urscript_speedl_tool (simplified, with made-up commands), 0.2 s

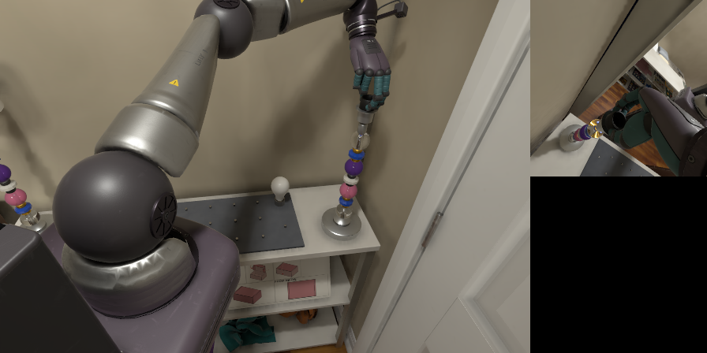R 241 329 679, 0 100 0, 22 0 -97, 29, tips 14 25 124, 24 69 126, 5 69 126, -10 42 56, -22 42 51. Base. Camera 765, 0 64 77, 100 0 0

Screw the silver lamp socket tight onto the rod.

speedl(in_tool([0.000, 0.000, 0.000, 0.00, 0.00, 0.00]), a=5)
rq_move(219)
set_thumb([0.000, 0.000, 0.000])
set_index([0.000, 0.000, 0.000])
set_middle([0.000, 0.000, 0.000])
set_ring([0.000, 0.000, 0.000])
set_little([0.000, 0.000, 0.000])
set_base([0.000, 0.000, 0.00])
